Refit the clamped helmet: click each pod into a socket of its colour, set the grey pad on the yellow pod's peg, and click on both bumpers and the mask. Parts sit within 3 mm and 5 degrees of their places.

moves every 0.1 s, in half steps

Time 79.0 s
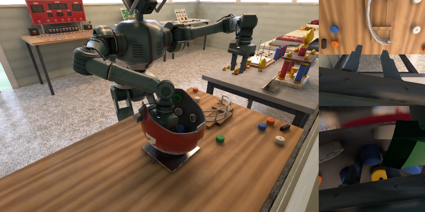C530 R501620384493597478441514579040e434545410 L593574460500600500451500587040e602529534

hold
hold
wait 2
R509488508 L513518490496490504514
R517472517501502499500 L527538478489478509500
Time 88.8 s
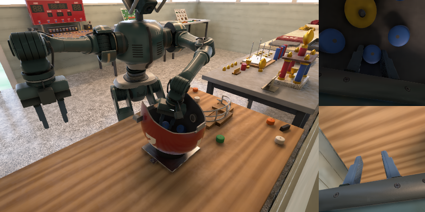C530 R425575358500600500581500559040e387533422 L505620412477596512403476508034e554548468

L496530530
hold
hold
hold
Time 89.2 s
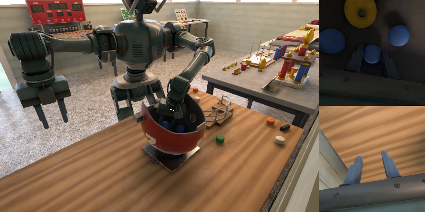C530 R425575358500600500581500558040e387533422 L505620412477596513403475508034e554548468

L501500501500500500500
hold
hold
R500500500
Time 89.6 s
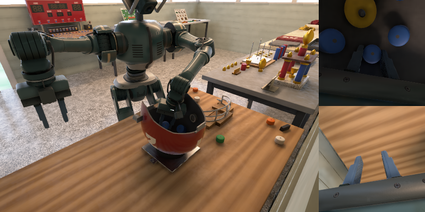C530 R425575358500600500581500559040e387533422 L505620412476596513403475508034e554548468

hold
L501500501500500500510
L501500501500500500506
hold
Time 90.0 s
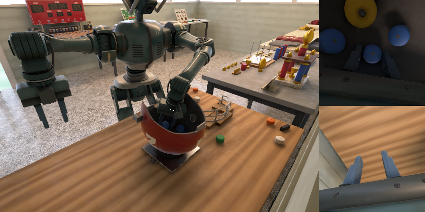C530 R425575358500600500581500559040e387533422 L505620412477596513403475508040e554548468

hold
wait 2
L501486487499500501514
L504470476499500499500
L504452473498500493500
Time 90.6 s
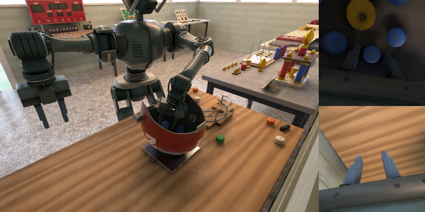C530 R425575358500600500581500559040e387533422 L506617409477597512403476508051e552547468

L502436477498502490500
L503412486498504487500
L506394497500504483500
L506384511500504480500
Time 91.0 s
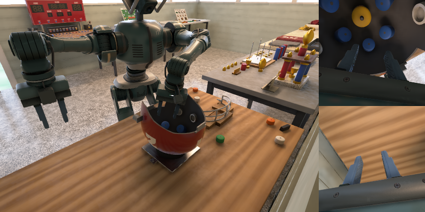C530 R425575358500600500581500559040e387533422 L507598406487598512402486511054e546536467

L509386525502504480500
L515398542505504483500
L518414559510504484500
L525440580514502488500
